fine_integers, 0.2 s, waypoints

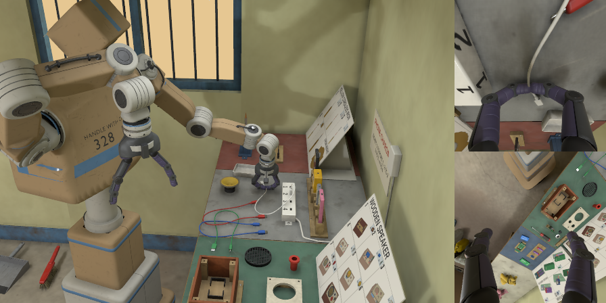R 342 -260 1251, 0 0 -100, 64 77 0, 126, tips 0 -74 146, 0 74 147. L 417 506 800, -7 21 -97, -96 -30 0, 0, tips 0 6 129, 0 -4 130. Base. Camera 858 -1056 1854, -32 82 -48, 93 36 -1
34206,-25957,125120,10733,29524,10,12610,0,-7440,14611,0,7368,14672,41700,50562,80048,-24111,17774,2725,0,0,647,12926,0,-437,12956,0,0,0

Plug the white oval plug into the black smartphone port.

34200,-25912,125122,10646,29568,-30,12610,0,-7436,14613,0,7361,14675,41714,50569,80034,-24110,17763,2705,0,0,-453,12026,0,1363,11557,7,8,-12
